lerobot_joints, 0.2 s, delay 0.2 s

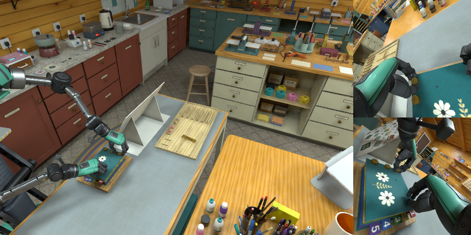R joints 28 14 -49 85 23 -31 5, 519 77 81, 32 28 -91, 66 62 42, 3, tips 15 38 124, 23 56 126, 6 56 126, -10 40 66, -21 39 60. L joints 57 47 -77 89 34 -55 62, 557 218 78, 0 1 -100, -99 -12 0, 17, tips 18 -30 124, 24 -61 125, 6 -62 125, -10 -43 56, -22 -42 51. Torso joints 352. Base. Camera 988 -568 977, -12 78 -61, 99 17 1
{"right_j1.pos": 27.8, "right_j2.pos": 13.7, "right_j3.pos": -49.4, "right_j4.pos": 84.7, "right_j5.pos": 22.6, "right_j6.pos": -30.9, "right_j7.pos": 5.0, "right_grip.pos": 3, "right_thumb_x.pos": 15.0, "right_thumb_y.pos": 38.3, "right_thumb_z.pos": 123.9, "right_index_x.pos": 23.4, "right_index_y.pos": 55.8, "right_index_z.pos": 125.5, "right_middle_x.pos": 6.2, "right_middle_y.pos": 56.3, "right_middle_z.pos": 125.6, "right_ring_x.pos": -9.9, "right_ring_y.pos": 40.3, "right_ring_z.pos": 66.1, "right_little_x.pos": -21.2, "right_little_y.pos": 39.2, "right_little_z.pos": 59.9, "left_j1.pos": 56.7, "left_j2.pos": 47.4, "left_j3.pos": -76.8, "left_j4.pos": 88.9, "left_j5.pos": 33.5, "left_j6.pos": -55.1, "left_j7.pos": 62.3, "left_grip.pos": 17, "left_thumb_x.pos": 17.5, "left_thumb_y.pos": -29.8, "left_thumb_z.pos": 124.3, "left_index_x.pos": 24.4, "left_index_y.pos": -61.1, "left_index_z.pos": 124.8, "left_middle_x.pos": 5.9, "left_middle_y.pos": -61.9, "left_middle_z.pos": 124.9, "left_ring_x.pos": -9.8, "left_ring_y.pos": -42.6, "left_ring_z.pos": 55.7, "left_little_x.pos": -21.9, "left_little_y.pos": -41.7, "left_little_z.pos": 50.7, "t1.pos": 352.1, "forward.pos": 0.0, "left.pos": 0.0, "turn_left.pos": 0.0}

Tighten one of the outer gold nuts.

{"right_j1.pos": 27.8, "right_j2.pos": 13.7, "right_j3.pos": -49.6, "right_j4.pos": 83.7, "right_j5.pos": 22.7, "right_j6.pos": -30.5, "right_j7.pos": 4.8, "right_grip.pos": 16, "right_thumb_x.pos": 14.8, "right_thumb_y.pos": 24.9, "right_thumb_z.pos": 126.6, "right_index_x.pos": 23.4, "right_index_y.pos": 55.1, "right_index_z.pos": 125.5, "right_middle_x.pos": 6.2, "right_middle_y.pos": 55.5, "right_middle_z.pos": 125.5, "right_ring_x.pos": -10.0, "right_ring_y.pos": 40.6, "right_ring_z.pos": 65.7, "right_little_x.pos": -21.3, "right_little_y.pos": 39.3, "right_little_z.pos": 59.5, "left_j1.pos": 55.9, "left_j2.pos": 30.1, "left_j3.pos": -70.8, "left_j4.pos": 76.1, "left_j5.pos": 24.2, "left_j6.pos": -90.6, "left_j7.pos": 103.3, "left_grip.pos": 28, "left_thumb_x.pos": 15.5, "left_thumb_y.pos": -25.2, "left_thumb_z.pos": 124.3, "left_index_x.pos": 23.9, "left_index_y.pos": -66.5, "left_index_z.pos": 124.8, "left_middle_x.pos": 5.9, "left_middle_y.pos": -66.8, "left_middle_z.pos": 125.1, "left_ring_x.pos": -9.7, "left_ring_y.pos": -40.2, "left_ring_z.pos": 61.8, "left_little_x.pos": -21.0, "left_little_y.pos": -39.7, "left_little_z.pos": 55.7, "t1.pos": 351.8, "forward.pos": -0.2, "left.pos": 0.1, "turn_left.pos": 0.0}
